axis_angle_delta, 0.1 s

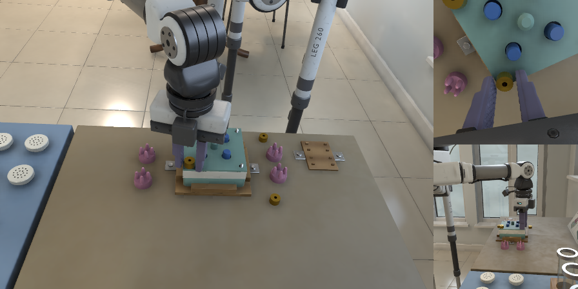R 706 12 68, 0 1 -100, -14 99 1, 24. Base. Camera 1074 155 489, -70 -19 -69, -33 94 8

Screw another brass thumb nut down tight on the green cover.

position: 0.0 0.0 -0.1; rotation: 0.02 -0.01 1.00 31.0
base: 0.0 0.0 0.0
